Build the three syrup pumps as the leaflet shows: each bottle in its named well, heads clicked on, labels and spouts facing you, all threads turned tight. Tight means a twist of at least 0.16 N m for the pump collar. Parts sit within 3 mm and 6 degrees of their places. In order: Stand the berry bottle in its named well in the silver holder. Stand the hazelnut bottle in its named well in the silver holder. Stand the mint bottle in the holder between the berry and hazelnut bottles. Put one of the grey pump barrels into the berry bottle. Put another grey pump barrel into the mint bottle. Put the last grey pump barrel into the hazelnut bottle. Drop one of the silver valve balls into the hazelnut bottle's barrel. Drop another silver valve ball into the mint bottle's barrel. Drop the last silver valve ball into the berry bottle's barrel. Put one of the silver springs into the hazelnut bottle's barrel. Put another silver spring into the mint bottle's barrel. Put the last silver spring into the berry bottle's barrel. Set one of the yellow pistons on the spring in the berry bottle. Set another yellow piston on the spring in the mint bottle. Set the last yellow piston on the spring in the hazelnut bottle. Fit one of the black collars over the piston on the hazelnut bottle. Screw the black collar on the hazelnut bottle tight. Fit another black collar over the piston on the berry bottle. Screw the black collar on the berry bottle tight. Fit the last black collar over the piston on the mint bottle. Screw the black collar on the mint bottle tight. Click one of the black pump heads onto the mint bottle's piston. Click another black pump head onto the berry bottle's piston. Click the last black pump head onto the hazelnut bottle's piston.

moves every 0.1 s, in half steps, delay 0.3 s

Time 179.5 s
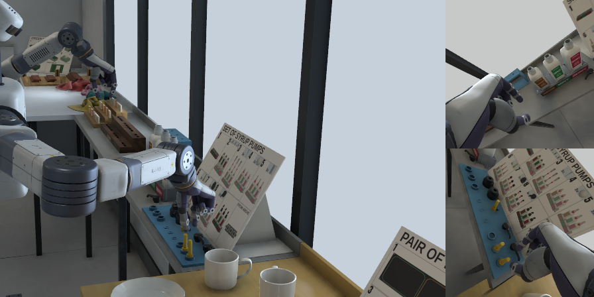C514 R486635601500600500547500588012t516528624i516566626m506543575r490540566l479539559e437581507 L401582756500600500408500461014t515474625i515433626m506457574r490460566l479461560e307575755

R498532501
R500522500
R500512500
hold
hold
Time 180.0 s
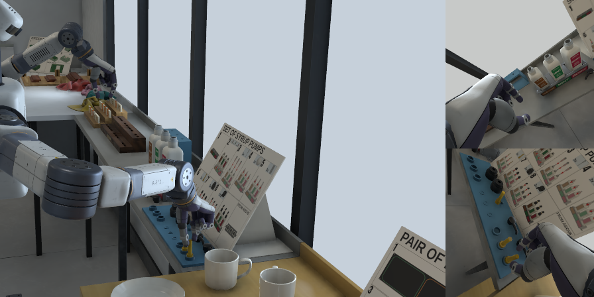C514 R486644601500600500547500588012t516528624i516566626m506543575r490540566l479539559e438582508 L401582756500600500408500461014t515474625i515433626m506457574r490460566l479461560e307575755

hold
Rt500503501i500494500
hold
Rt499504500i500493499
Rt499506500i500493500
hold
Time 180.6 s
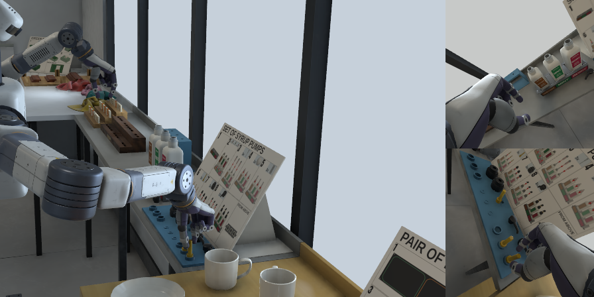C514 R486646601500600500547500588010t516529624i516564626m506543575r490540566l479539559e438583508 L401582756500600500408500461014t515474625i515433626m506457574r490460566l479461560e307575755

Rt500505500i501494500
Rt501502499
Rt501506498i501493497m500500499
Rt501510497i502489496m500500497r500500497l500500498
Rt501513496i502488495
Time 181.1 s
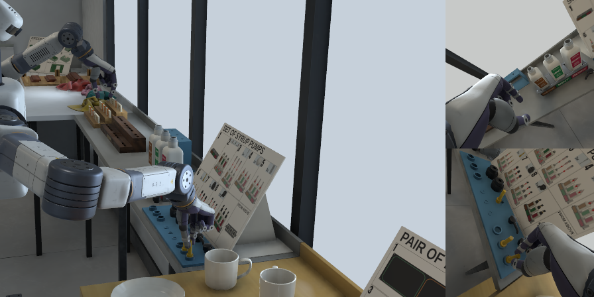C514 R486646601500600500547500588000t515535625i516556627m506543575r490540566l479539559e438583508 L401582756500600500408500461014t515474625i515433626m506457574r490460566l479461560e307575755

Rm500500497r500500497l501500497
Rt501513496m500500497r500500497
Ri502488496m500500497l501501498
Rt501512496m500500497r500500497l500500498
hold
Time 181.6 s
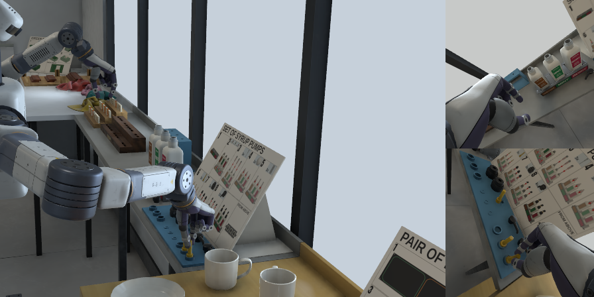C514 R486646601500600500547500588000t515535624i516555626m506543571r490540562l479539557e438583508 L401582756500600500408500461014t515474625i515433626m506457574r490460566l479461560e307575755

R500498500m500500497r500501497l500500498
R500484500
R501464502m500500497r500501498l500501498
R498440513
R494424529
R492412548m500501498r499501499l500501499 L500500500
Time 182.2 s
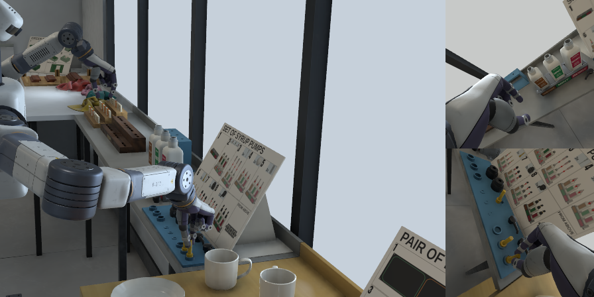C514 R486645601500600500547500588000t515536624i516555626m506544566r490541558l479540553e438583508 L401582756500600500408500461014t515474625i515433626m506457574r490460566l479461560e307575755

R489408560500500500500
R487404567e540472542
R487404567e544466547
R489406566e542462548
R489408566502500499500
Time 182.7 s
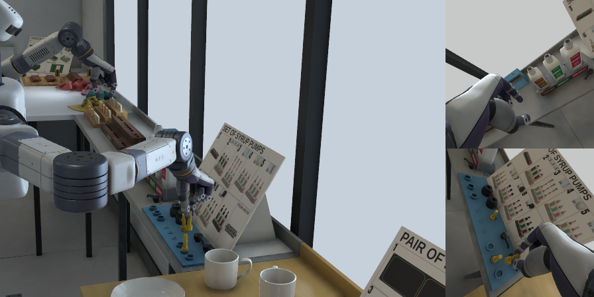C514 R485627609501600500547500588000t515536624i516555626m506545563r490542557l478541551e442579512 L401582756500600500408500461014t515474625i515433626m506457574r490460566l479461560e307575755

R487412573
R485422582
R483440595
R481460604502500499500
R481478608e537472595
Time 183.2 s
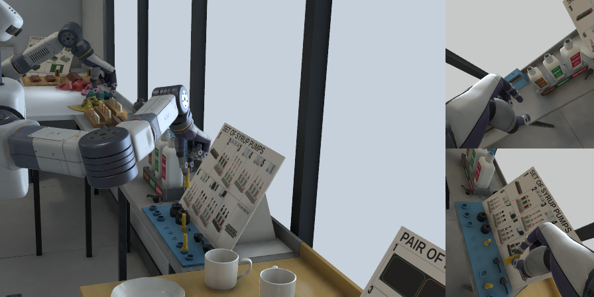C514 R482606624501600501547499588000t515536624i516555626m506545563r490542556l478541551e452571525 L401582756500600500408500461014t515474625i515433626m506457574r490460566l479461560e308575755

R480492613e532474599
R478498613501500498500e527478603
R478502613e521486604
R479500615504500499500e515490604
R480500613504500499500e507488606
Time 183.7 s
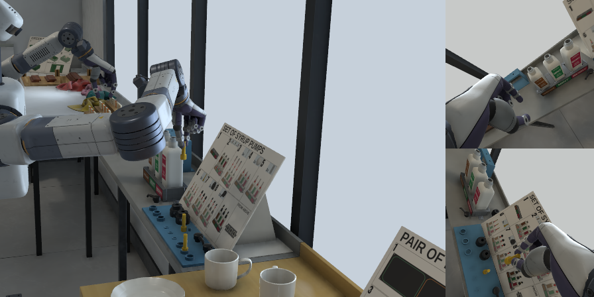C514 R477594648501600502547498588000t515536624i516555626m506545563r490542556l478541551e462563547 L401582756500600500408500461014t515474625i515433626m506457574r490460566l479461560e307574755

R480500613e502492608
R480500613e494490611
R478502613504500499500e487490608
R479500615
R480500613
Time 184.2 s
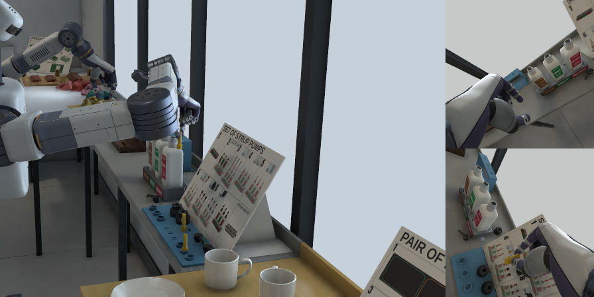C514 R472594676502600503547497588000t515536624i516555626m506545563r490542556l478541551e465560574 L401582756500600500408500461014t515474625i515433626m506457574r490460566l479461560e307575755

R480500613
R480500606501500498500
R483500595503500497500
R488498571
R492500544
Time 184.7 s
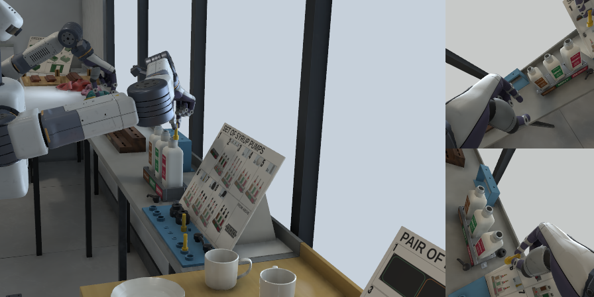C514 R467594707502600504547496588000t515536624i516555626m506545563r490542556l478541551e460559601 L401582756500600500408500461014t515474625i515433626m506457574r490460566l479461560e307575755

R498498520
R500500506
hold
hold
R502506499497500505500t502511496r500501499l500501499
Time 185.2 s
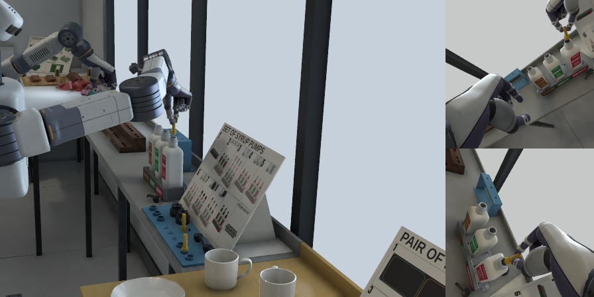C514 R464594723503600505547494588000t515536624i516555626m506545563r490542556l478541551e453560617 L401582756500600500408500461014t515474625i515433626m506457574r490460566l479461560e307575755

R502512499497500509500
R502514499497500509500e499504502
R502514499498500507500
R499512498
R499512498
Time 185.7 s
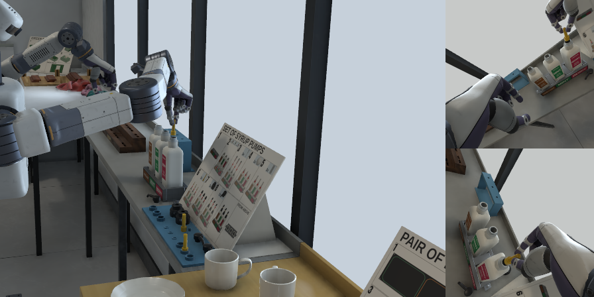C514 R464596723499600504547497588000t515535624i516555626m506545563r490543556l478542551e452561617 L401582756500600500408500461014t515474625i515433626m506457574r490460566l479461560e307575755

R500508500
hold
hold
R500500500
hold
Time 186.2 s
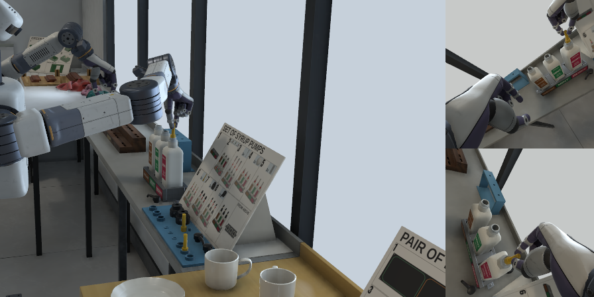C514 R464598723497600503547499588000t515535624i516555626m506545563r490543556l478542550e453562617 L401582756500600500408500461014t515474625i515433626m506457574r490460566l479461560e307574755

R500506500
R500516500
R500518500
R500512500
hold
hold
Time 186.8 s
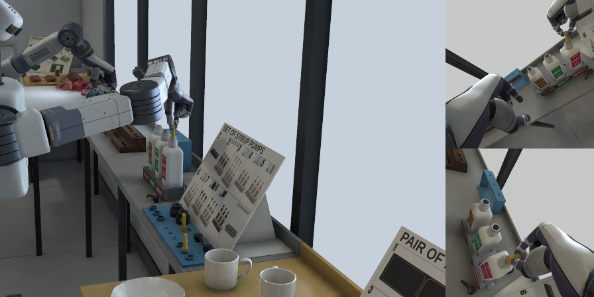C514 R464599723497600503547499588000t515535624i516555626m506545563r490543556l478542550e453563617 L401582756500600500408500461014t515474625i515433626m506457574r490460566l479461560e307574755

hold
Rt502509498i502491497
Rt501503499i501497499
Rt500499500i500501500
Rt500497500i499503500
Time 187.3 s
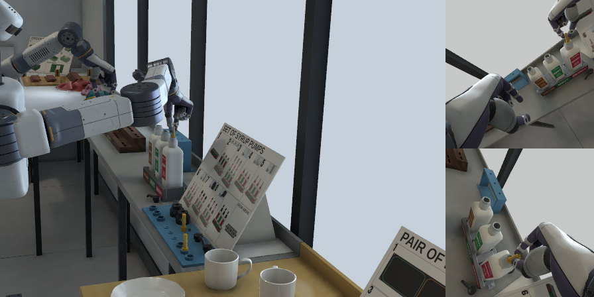C514 R464601723497600503547499588000t515535624i516555626m506545563r490543556l478542550e453563617 L401582756500600500408500461014t515474625i515433626m506457574r490460566l479461560e307574755

Rt500495500i499505500
Rt500491500i499511499m500499505r500498504l501498503
Rt500495500i499508499m500499504r500499503l501497504
Rt500499500m500499508r500498507l500499504
Rm500500505r500499504l500499502
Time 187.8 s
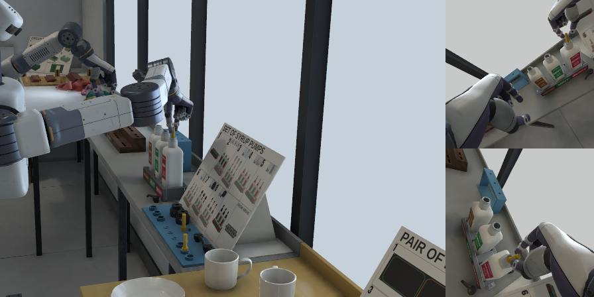C514 R464601723497600503547499588003t515533624i516557626m506545563r490543556l478542550e453563617 L401582756500600500408500461014t515474625i515433626m506457574r490460566l479461560e307574755

Rm500501504l500500502
Ri500499500m500500502r500500502
Rm500500502l501500502
Rm500500502r500500502
Rr500500502l501500502
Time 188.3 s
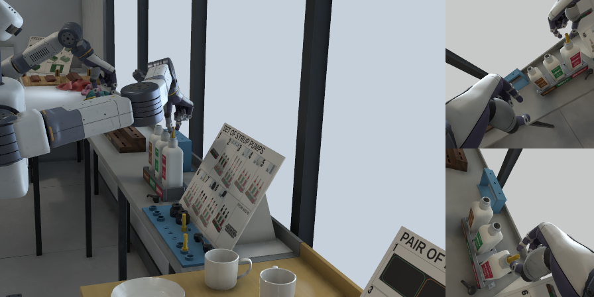C514 R464601723497600503547499588012t515528624i515566625m506544572r490540563l478540556e453563617 L401582756500600500408500461014t515474625i515433626m506457574r490460566l479461560e307574755

R502490499r500500502 L504502493t500498500i500501500
R501474498l500500502 L513508481500502500500
R502466480500502500500 L528518462500504500500t500499500
R505470446500506500500m500500501 L542528439500506500500
R512480415500510500500e537476422 L554536423500508500500
R514486395500512500500 L561540412501508502500
R514490389498514501500 L564540409501508502500
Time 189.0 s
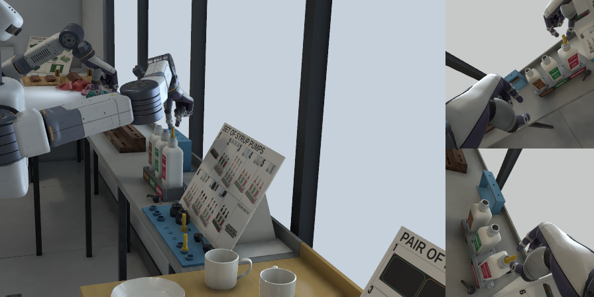C514 R464597722497600503547499588012t515528624i515565625m507544574r490540566l478539559e453562616 L404583753500600500407500462012t515473625i515433626m506457574r490460566l479461560e309575756

R512490388498514501500 L564542407500508500500e595514517
R512490388498514501500 L563542410500510500500
R512490388498514501500 L563540410500510500500
R512490388498514501500e508490397 L564542407500508500500
R512490390498512501500e503490399 L564542409499508498500
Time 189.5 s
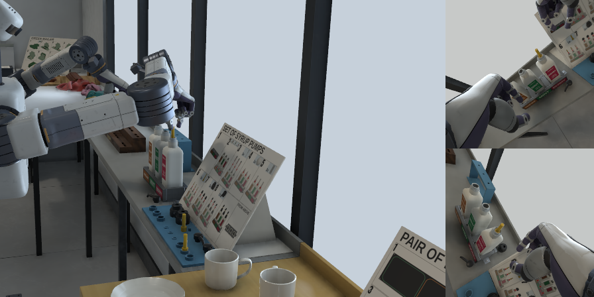C514 R467594701498600503555498583012t515528624i515565625m507543574r490540566l478539559e462558594 L417592734500600500405500468012t515473625i515433626m506457574r490460566l479461560e329579761

R512492388498512501500e497494401 L563542410500508500500
R512490388498514501500e493498400 L563540410500508500500
R512490388498514501500 L564542407500508500500
R512490390498514501500 L563542410499508498500e599518462
R512490390498512501500 L563542410499508498500
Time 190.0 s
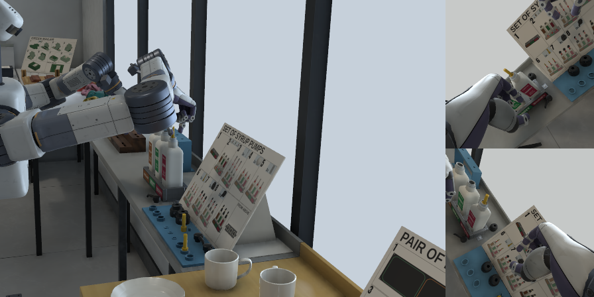C514 R470591671499600503565498576012t515528624i515565625m507543574r490540566l478539559e464556568 L434603710500600500403500476012t515473625i515433626m506457574r490460566l479461560e355585760

R512490390498512501500 L563540412500508500500
R512490390498514501500 L563542410500510500500
R512490388498514501500 L564542409500510500500
R512492390498514501500e453516408 L563542410499508498500
R512492390498514499500e446514412 L563540410499508498500e570516435
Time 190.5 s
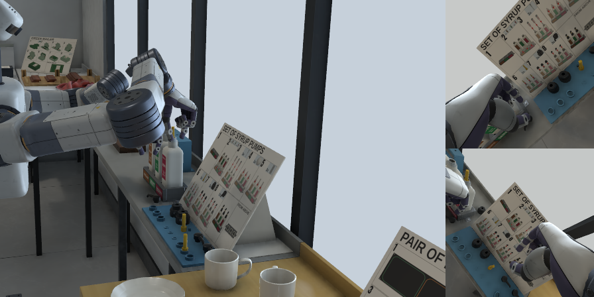C514 R473589643499600503573499568012t515528624i515565625m507543574r490540566l478539559e460558543 L449613688500600500402500482012t515473625i515433626m506457574r490460566l479461560e381590750

R512490388498514501500 L562542408499508498500
R512490388498512501500 L563540410499508498500
R512490390498512501500 L560540415500508500500
R514490389498514501500 L557538420500508500500
R513490392498514501500 L545530434499506498500
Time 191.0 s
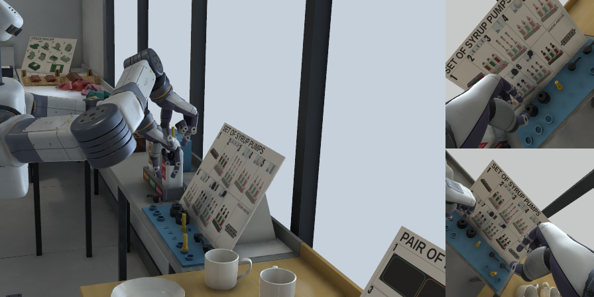C514 R476586615500600502581499558012t515528624i515565625m507543574r490540566l478539559e448562520 L465623665500600500400500490012t515473625i515433626m506457574r490460566l479461560e400595734

R513490392498514501500 L530520455499504498500
R511490390498514499500 L518510476e513498479
R512490390498514499500 L508504491
R512490394500512500500
R510492403500512500500 L500500500
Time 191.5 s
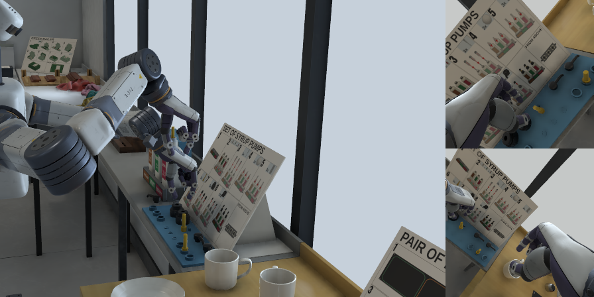C514 R479584591500600501587500550012t515528624i515565625m507543574r490540566l478539559e432569504 L477631648499600500400499495012t515473625i515433626m506457574r490460566l479461560e411599718

R508494422498510501500
R505496448498506501500
R504498472
R502500487500502500500
hold
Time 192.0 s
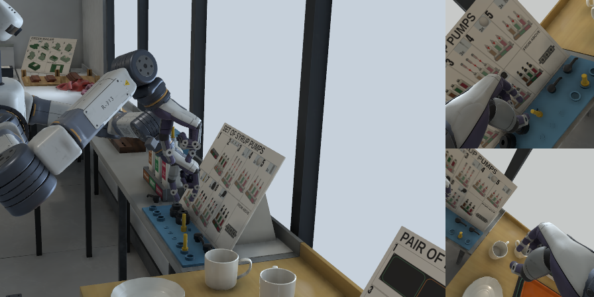C514 R481582563500600501592500539012t515528624i515565625m507543574r490540566l478539559e418575495 L479632646500600500400500496012t515473625i515433626m506457574r490460566l479461560e412598717

hold
hold
L500512500
L500526500500502500500
L501540502
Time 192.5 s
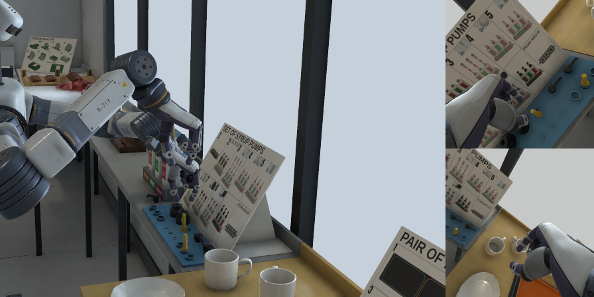C514 R482582559500600501593500538012t515528624i515565625m507543574r490540566l478539559e416576494 L479632646500600500400500496012t515473625i515433626m506457574r490460566l479461560e412598717

L501546502
L501546502
L500542500
L500532500
L500522500
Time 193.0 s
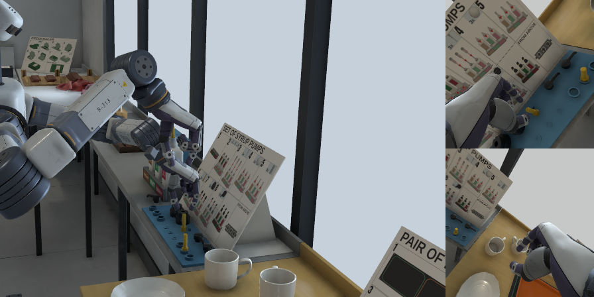C514 R482582560500600500593500538012t515528624i515565625m507543574r490540566l478539559e416576494 L479640646500600500400500497012t515473625i515433626m506457574r490460566l479461560e411602717

L500512500
hold
hold
hold
Lt500494500i500506500
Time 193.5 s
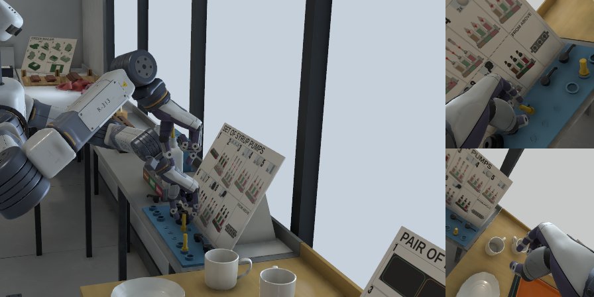C514 R482582560500600500593500538012t515528624i515565625m507543574r490540566l478539559e416576494 L479646647500600500400500497012t515473625i515433626m506457574r490460566l479461560e409606716

hold
Lt500495500i500507500
Lt500495500i501507500
Lt500495500i501507500
Lt500495500i501507500
Lt500497499i500505499
L500500500t500493497i501508496m500500498r500500499l500500499
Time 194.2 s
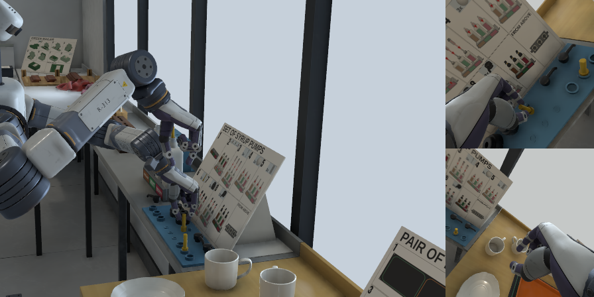C514 R482582560500600500593500538012t515528624i515565625m507543574r490540566l478539559e416576494 L479646646500600500400500497002t515466625i516441626m506457575r490460566l479461560e409606716

Lt501488496i502512495m500500497r500500497l501500497
Lt501487495m500500497
Lm500500497r500500497l501499497
Lt502488496m500500497r500500497
Lm500500497l500500498
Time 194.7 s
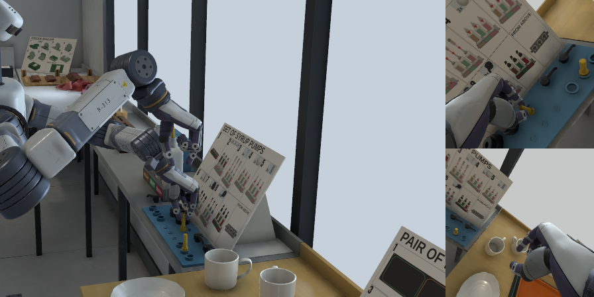C514 R482582560500600500593500538012t515528624i515565625m507543574r490540566l478539559e416576494 L479646646500600500400500497000t515465625i516445626m506457573r490460564l479461559e409606716

Lt502489497m500500497r500500497l500500498
hold
L500498500m500500497r500499497l500499498
L500484500
L501466502m500500497l500499498
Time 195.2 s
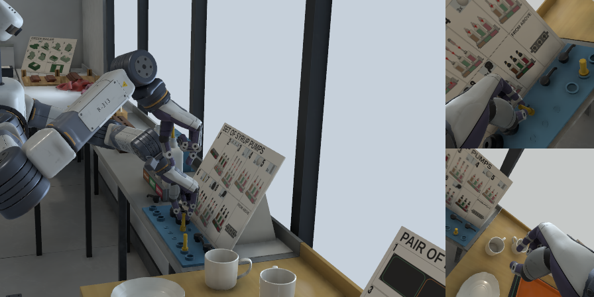C514 R482582560500600500593500538012t515528624i515565625m507543574r490540566l478539559e416576494 L479646646500600500400500497000t515464624i516444626m506457568r490460560l479460555e409606716

L494442508e505468511
L484426517m500499498r499499499e501458523
L474412531e493456533
L465406538e489452539
L461404543500500500500t503489496r500498499l500499499
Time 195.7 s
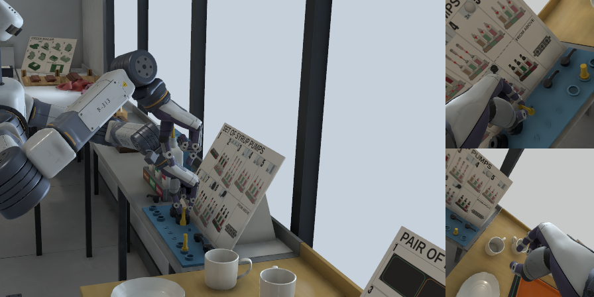C514 R482582559500600500593500538012t515528624i515565625m507543574r490540566l478539559e416576494 L478640647500600500400500497000t515464624i516444626m506456564r490459557l478459552e410603717

L461404543
L463404543
L463404545
L461410551500500500500
L461418564
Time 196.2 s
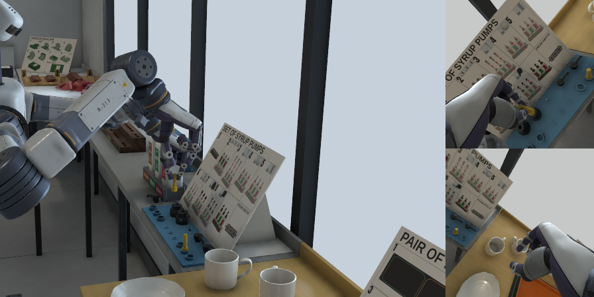C514 R482582560500600500593500538012t515528624i515565625m507543574r490540566l478539559e416576494 L471620655501600500400501497000t515464624i516444626m506455563r490457556l478458551e407592726

L464442580
L468462593502500499500e436486563
L471484603e421498570
L472492609499500498500
L473500611
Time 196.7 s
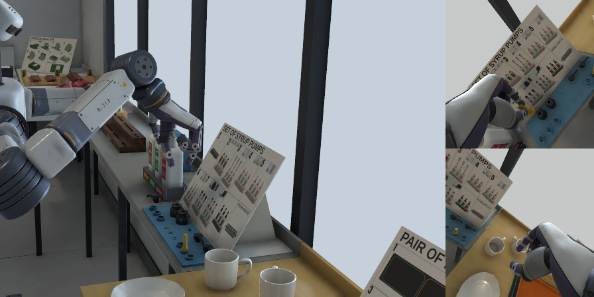C514 R482582559500600501593500538012t515528624i515565625m507543574r490540566l478539559e416576494 L461597670502600500400502497000t516464624i516444626m506455563r490457556l478458551e399583737

L473500611
L475500610502500499500
L479500609501500498500
L488500610
L496500612
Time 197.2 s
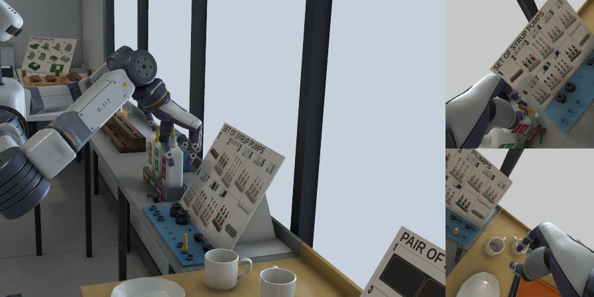C514 R482582560500600501593500538012t515528624i515565625m507543574r490540566l478539559e416576494 L455595694503600500400503497000t516464624i516444626m506455563r490457556l478458551e379584752

L506500611499500498500
L515500610
L518500601e473498506
Re502498501 L517500589e482494503
R500500500 L512500567
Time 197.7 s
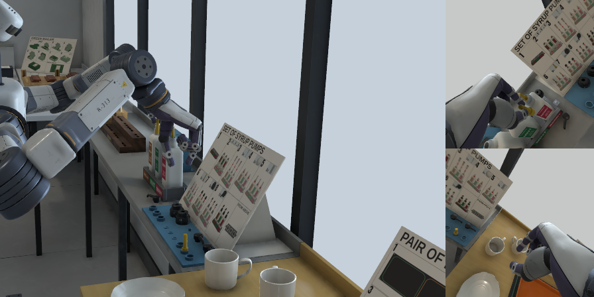C514 R482582560500600501593500538012t515528624i515565625m507543574r490540566l478539559e416576494 L451595723504600500400504497000t516464624i516444626m506455563r490457556l478458551e361586758

L509502543
L506498519501500498500
L502500508
hold
hold
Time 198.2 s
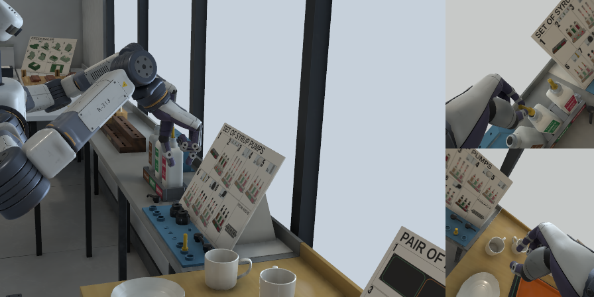C514 R482582560500600500593500538012t515528624i515565625m507543574r490540566l478539559e416576494 L455595742504600499400504497000t516464624i516444626m506455563r490457556l478458551e357585759

hold
L501506502497500503500
L501512502494500506500
L502514501494500506500
L502514501
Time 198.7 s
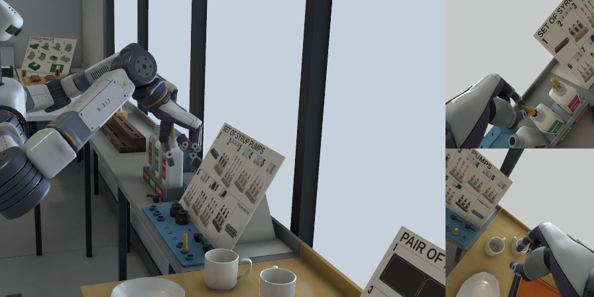C514 R482582560500600500593500538012t515528624i515565625m507543574r490540566l478539559e416576494 L455595744505600500400505497000t516464624i516444626m506455563r490457556l478458551e357586759

L501514502499500502500
L498512501
hold
L500502500
hold
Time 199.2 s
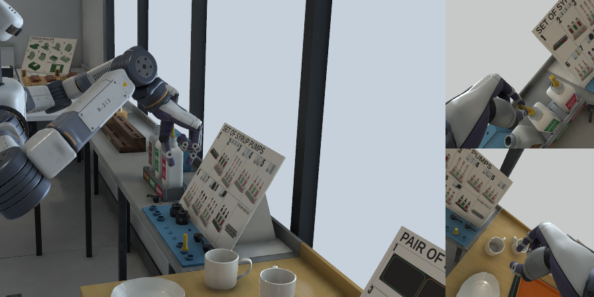C514 R482582560500600500593500538012t515528624i515565625m507543574r490540566l478539559e416576494 L455598744501600496400501497000t516464624i516444626m506455563r490457556l478458551e358586759

hold
hold
hold
L500512500
L500520500
